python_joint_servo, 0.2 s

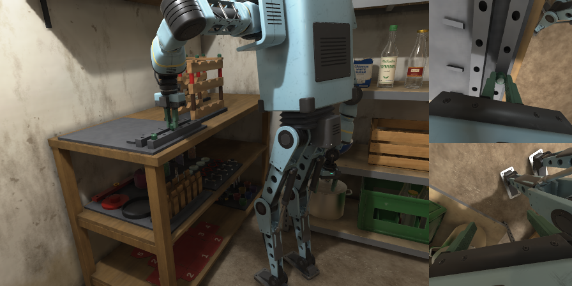R joints -10 17 -45 39 -162 8 -132, -26 -262 432, 6 13 -99, 31 94 14, 110. L joints 88 108 -112 127 72 -63 -43, 191 499 907, 0 0 -100, -91 -41 0, 20. Torso joints 517. Base. Camera -734 999 1172, 76 -57 -32, -61 -79 -4
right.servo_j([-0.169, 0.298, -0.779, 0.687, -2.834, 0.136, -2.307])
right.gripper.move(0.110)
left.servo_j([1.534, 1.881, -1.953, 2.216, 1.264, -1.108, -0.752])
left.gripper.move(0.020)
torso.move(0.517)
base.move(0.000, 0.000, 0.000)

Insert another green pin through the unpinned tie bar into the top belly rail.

right.servo_j([-0.170, 0.299, -0.776, 0.692, -2.836, 0.138, -2.307])
left.servo_j([1.598, 1.930, -1.864, 2.266, 1.339, -1.242, -0.780])
left.gripper.move(0.001)
